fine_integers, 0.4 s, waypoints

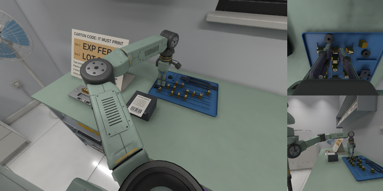R 786 114 869, 0 0 -100, 100 -9 0, 24. Base. Head 21 46. Camera 231 28 1319, 64 24 -73, 35 -94 0
78608,11405,86879,23174,21200,-7,2360,0,0,0,3599,8114

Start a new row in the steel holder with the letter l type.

78608,11406,86279,23170,21198,6,1363,-2,11,0,3597,8113
